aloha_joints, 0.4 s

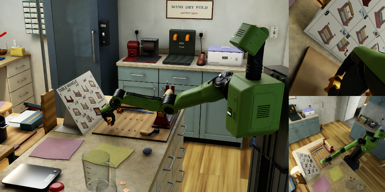R joints 45 40 46 -66 16, 566 -639 61, -21 -23 -95, 71 -70 1, 14, tips 16 27 124, 15 67 125, 6 44 64, -10 43 56. Torso joints 715. Base. Camera 785 1228 889, -21 -92 -34, -97 22 -1
[0.792, 0.704, 0.800, -1.160, 0.273, 0.14, 0.016, 0.027, 0.124, 0.015, 0.067, 0.125, 0.006, 0.044, 0.064, -0.010, 0.043, 0.056, 0.715, 0.000, 0.000, 0.000]

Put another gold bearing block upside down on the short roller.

[0.721, 0.761, 0.943, -1.036, 0.418, 0.00, 0.016, 0.041, 0.120, 0.017, 0.053, 0.122, 0.006, 0.045, 0.063, -0.010, 0.043, 0.056, 0.715, 0.000, 0.000, 0.000]
